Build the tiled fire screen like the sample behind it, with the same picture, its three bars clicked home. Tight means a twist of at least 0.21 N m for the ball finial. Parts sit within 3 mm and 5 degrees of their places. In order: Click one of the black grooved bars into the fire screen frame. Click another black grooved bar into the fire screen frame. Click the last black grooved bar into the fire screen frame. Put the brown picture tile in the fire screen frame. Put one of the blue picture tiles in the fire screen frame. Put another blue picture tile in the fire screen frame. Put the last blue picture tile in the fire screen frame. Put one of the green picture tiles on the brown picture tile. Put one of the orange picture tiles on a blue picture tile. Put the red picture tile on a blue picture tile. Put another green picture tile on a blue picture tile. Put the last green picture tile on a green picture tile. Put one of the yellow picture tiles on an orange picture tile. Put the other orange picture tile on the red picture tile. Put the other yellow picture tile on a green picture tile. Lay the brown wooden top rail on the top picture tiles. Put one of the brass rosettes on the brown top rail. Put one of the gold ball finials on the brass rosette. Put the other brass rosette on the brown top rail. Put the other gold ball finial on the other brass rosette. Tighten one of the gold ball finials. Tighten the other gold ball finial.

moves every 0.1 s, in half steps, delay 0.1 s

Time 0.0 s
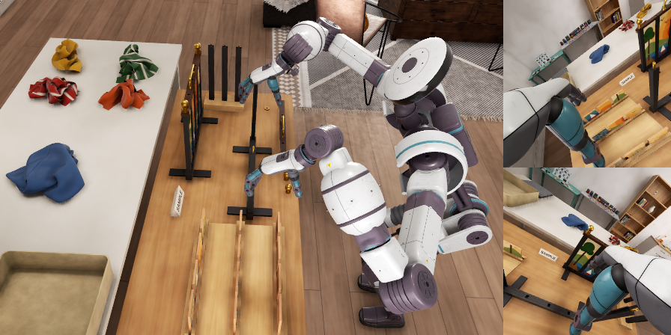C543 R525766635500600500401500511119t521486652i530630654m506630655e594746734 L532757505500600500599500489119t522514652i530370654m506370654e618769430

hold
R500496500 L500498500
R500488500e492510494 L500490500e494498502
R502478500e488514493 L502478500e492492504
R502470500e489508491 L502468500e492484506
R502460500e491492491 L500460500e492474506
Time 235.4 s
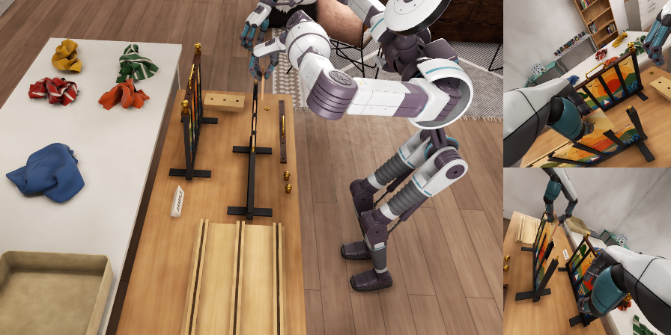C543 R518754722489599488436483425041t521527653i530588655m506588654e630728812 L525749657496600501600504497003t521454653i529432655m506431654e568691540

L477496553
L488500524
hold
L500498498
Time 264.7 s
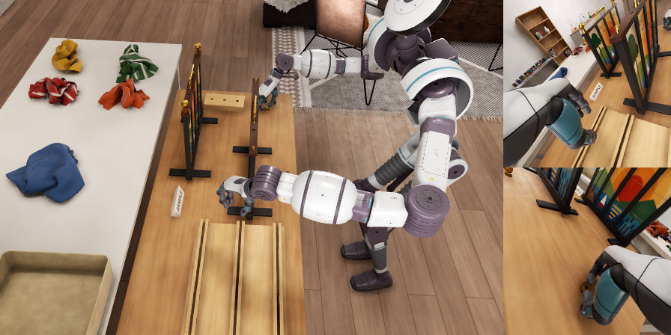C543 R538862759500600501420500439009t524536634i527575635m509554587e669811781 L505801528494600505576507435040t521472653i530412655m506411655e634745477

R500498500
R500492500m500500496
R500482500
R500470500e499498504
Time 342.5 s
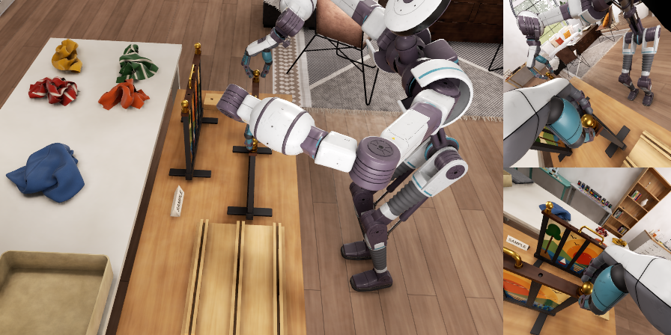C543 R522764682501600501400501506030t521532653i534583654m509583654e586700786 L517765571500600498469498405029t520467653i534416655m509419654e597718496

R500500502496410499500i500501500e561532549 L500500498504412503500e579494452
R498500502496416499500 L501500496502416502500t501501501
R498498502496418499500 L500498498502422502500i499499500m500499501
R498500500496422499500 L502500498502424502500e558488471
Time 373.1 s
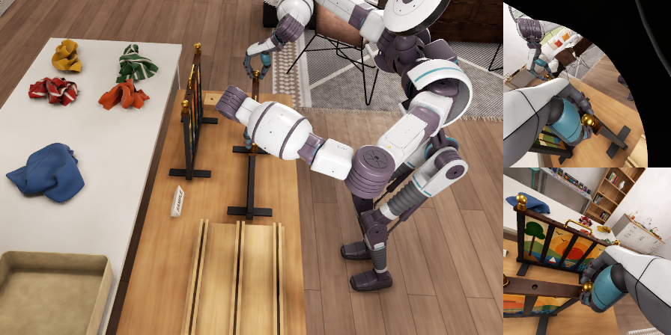C543 R522766682500600499409500541015t521540652i533575654m509577653e578709782 L516766572500600499458499409015t516460652i534422655m509427653e596727496

R502496502500512500500
R502496502500512500500
hold
Lt503483495i497516494
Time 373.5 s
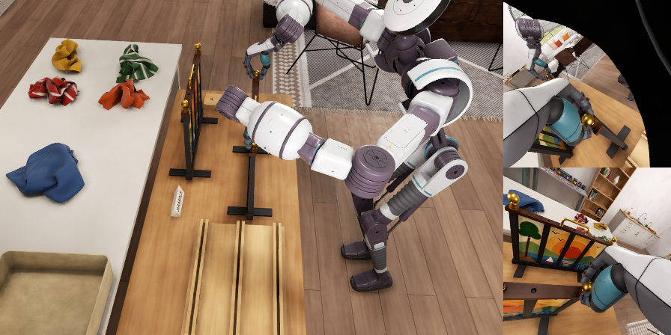C543 R522766682500600499411501546015t521540652i533575654m509577653e577708780 L516766572500600499458499409015t516460652i534422655m509427653e596727496

hold
hold
R504496503500506500500 Lt504482494m500505498
R504496503500510500500
R502496502500512498500 Lt505481494i497517494
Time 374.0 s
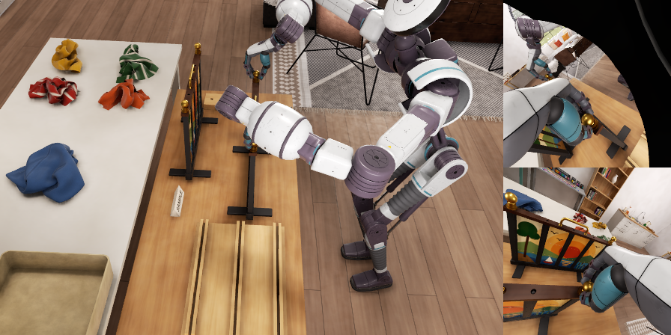C543 R522766682500600499412500548015t522540652i533575654m509577653e576708780 L516766572500600499458499409015t516460652i534422655m509427653e596727496

R504496503500514498500
R504496503500514500500 Lt505480494i497518494m500506498
R504496503500514500500
R504496503500512500500 L505496497
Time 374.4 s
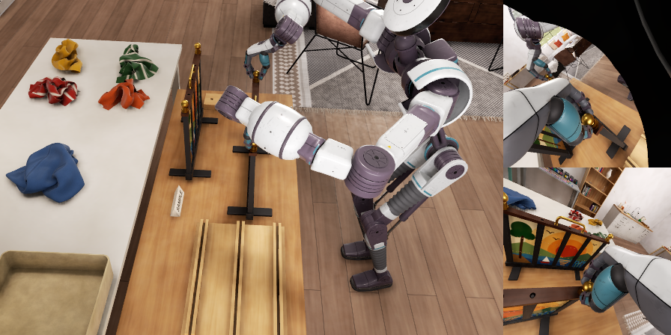C543 R522766682500600499416501554015t522540652i533575653m509577653e575707778 L516766572500600499458499409015t517460652i534422655m509427653e596727496

R504496503502512498500 Lt506480494
R504496503500514500500
R504496503500514500500
R504496503500514500500e494486489 Lt506482494m500505498
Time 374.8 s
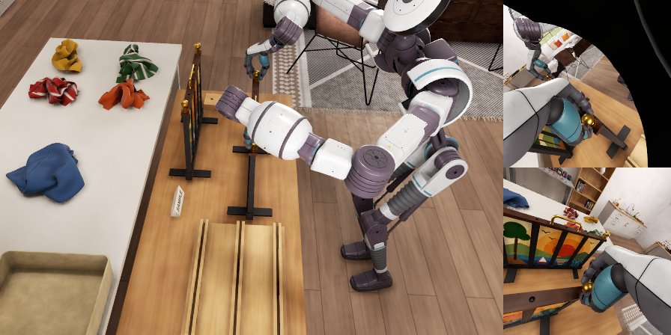C543 R522766681500600499419501559015t523540652i533575653m509577653e573707776 L516766572500600499458499409015t517460652i534422655m509427653e596727496

R506494503500512498500
R506494503e499484494
Re501488496
Rt506524491i498489496
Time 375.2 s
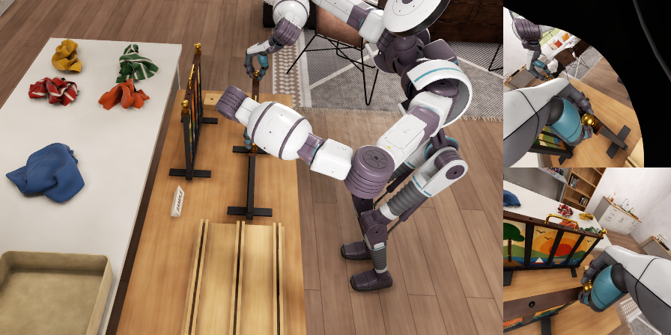C543 R522766681501600499423501564014t525541653i533574653m509576653e572705775 L516766572500600499458499409015t517460652i534422655m509427653e596727496

R506494503500504500500
Lt507481494
hold
R506494503500504500500 L505496497
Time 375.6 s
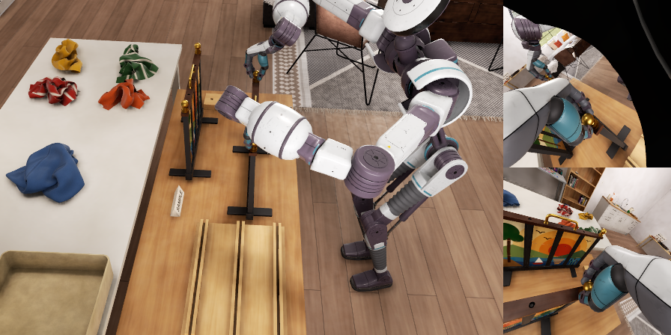C543 R522766681500600499424501565014t525541653i533574653m509576653e572704774 L516766572500600499458499409015t518460652i534422655m509427653e596727496

R506494503500508500500e500486498 L504496499500502500500
R506494503500510500500e499478492 L504496499500504500500t507481494i496519493
R506494503500512500500t504524491e500472490
R506494503500512500500 L504496499500504502500
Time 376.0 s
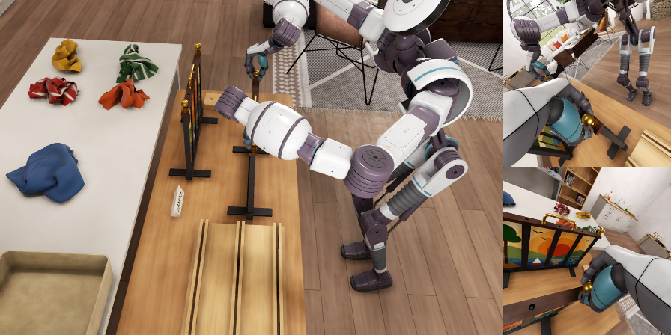C543 R522766681500600500426500567014t524541653i533574653m509577653e572702773 L516766572501600499456500410015t518460652i534422655m509427653e596727496

R506494503500514500500e498476489
R505494505500514500500e500472490 L504496499500504500500t508480494
R505494505500512498500e500468486 L504496499500508500500
R505494505500512498500 L504496499498510500500
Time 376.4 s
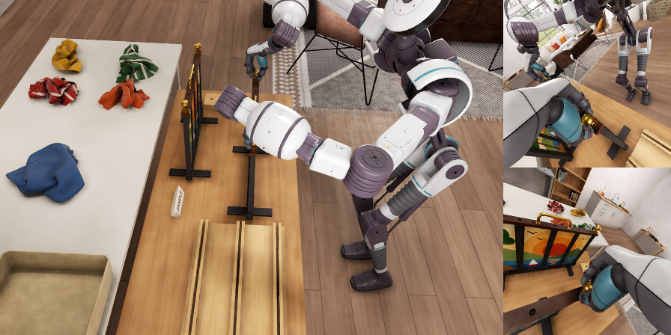C543 R522766681500600500431500573014t523541652i533574653m509577653e571698771 L516766572500600500454500411015t518460652i533422655m509427653e595727497

R505494505500512500500e500478490 L504496499498510502500
R505494505500512500500 L504496499498510500500
Re503482496 L505496497500510500500
L505496497500510500500
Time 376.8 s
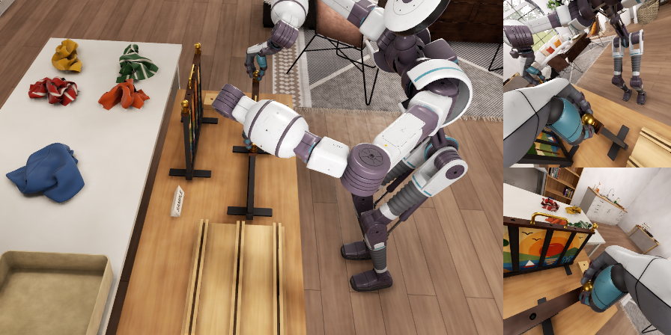C543 R521766681500600500436500577014t522541652i533573653m509577653e571694769 L516766572500600499448500415015t520461652i533421655m509428653e594727498

Ri498491497 L505496497500510502500
L504496499498510502500
L505496497498510500500
L505496497500510500500
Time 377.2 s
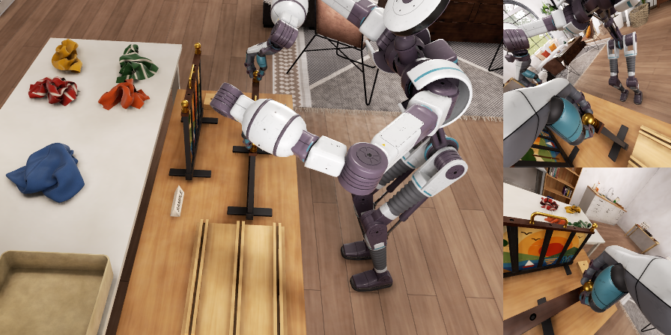C543 R522766681500600500436500577014t522541652i533573653m509577654e571693768 L516766572500600499442499418015t521461653i533421655m509429653e592727499

L507496497500506500500t503480493i498521492m500502499
Rt506523492
hold
L505496497t503478493i497522492m500502499
Rt504517495i498493498m499491497 Lt503476493i497523492m500504499
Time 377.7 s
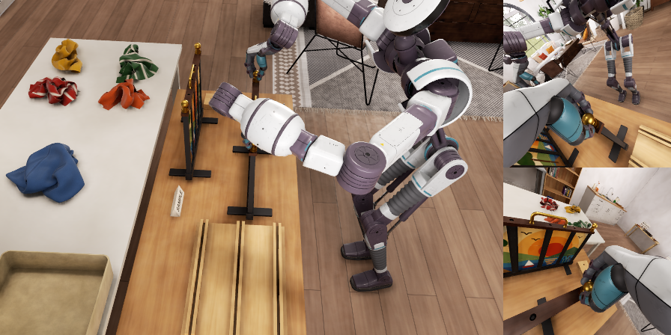C543 R522766681500600500436500577014t522541652i533573653m509577653e571693768 L516767572500600499440500420015t522461652i533421655m509429653e591727500

Rt501506498i499498499m500497499 L507496497500504500500
Rt500499500i500501500m501500500 L507496497500508500500
Rm500501500 L507496497498512500500t502478493i497522492m500503499
L505496497498512500500t501480494i497519494m500501500e493492507
Rt499501500i500500499m500501500 L505496497500512500500t501482495i497518494
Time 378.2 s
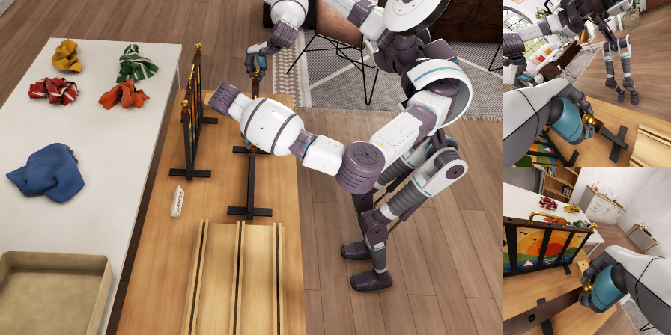C543 R522766682500600500436500577019t523538653i534576654m510578654e571693768 L516766572500600499437500422015t522461653i534421655m509430653e590727501

Rt499499500i500502500m500503500 L507496497500512500500t500484495i497517494m500499500
Rt499494499i500507500m500507500 L507498497500512500500t499486496i498516495
Rt498492499i499510500m500507500 L505498497498512500500t499487496i498515495m501498500
Ri500508501 L505496497498512500500i498516495m501498501
